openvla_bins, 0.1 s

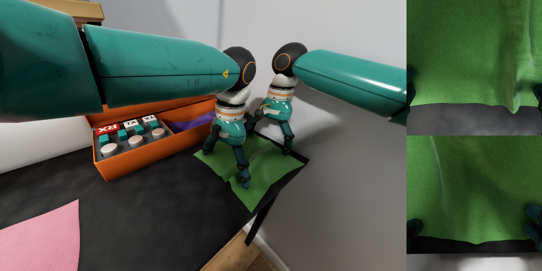R 207 17 451, 2 83 56, -60 -44 67, 114, tips 0 -66 145, 12 65 147, -12 65 146. L 57 79 372, 1 83 56, 58 45 -68, 126, tips 0 75 145, 12 -74 147, -12 -74 147. Base. Head -15 35. Camera 296, 0 -82 -57

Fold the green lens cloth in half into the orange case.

130 129 126 128 128 128 231 128 128 128 128 128 128 128 128 128 127 128 129 128 128 128 255 128 128 128 128 128 128 128 128 128 128 128 128 128 128
